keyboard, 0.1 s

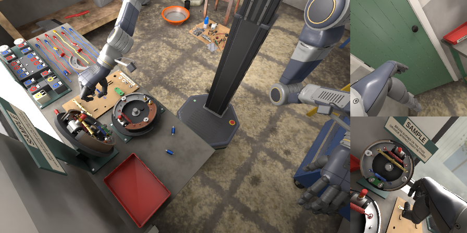R -296 522 357, -26 93 -27, -65 -37 -66, 8, tips 18 29 107, 19 60 108, 6 44 74, -10 41 66, -22 39 59. L 367 476 52, -17 96 -24, 56 29 77, 96, tips 15 12 123, 21 -106 124, 4 -106 125, -13 -107 122, -28 -104 102. Base. Camera 640, 2 88 48, 100 -2 0

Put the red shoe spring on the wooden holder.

R> d10 s4 x6 thumb 0 1 0
